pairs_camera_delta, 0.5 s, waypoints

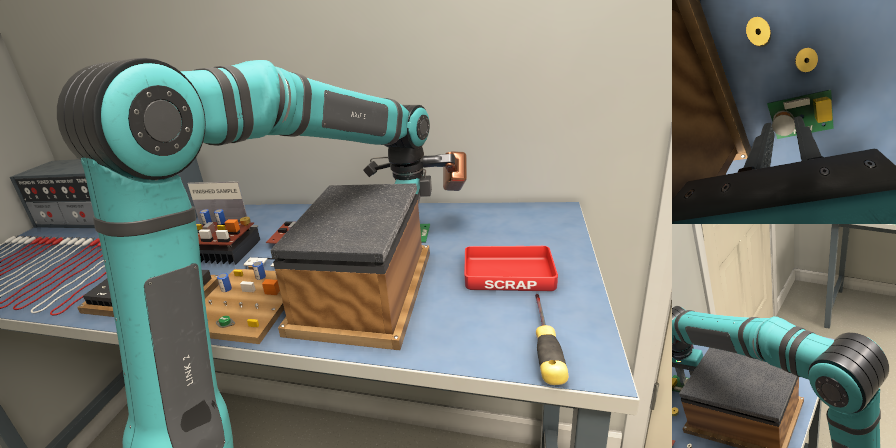R 169 7 994, 15 90 42, 27 -44 85, 30. Camera 476, -15 -90 -42

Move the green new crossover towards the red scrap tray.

position x=-1 y=-7 z=-4 rotation rx=+0.0 ry=-0.8 rz=-0.5 grip=-30
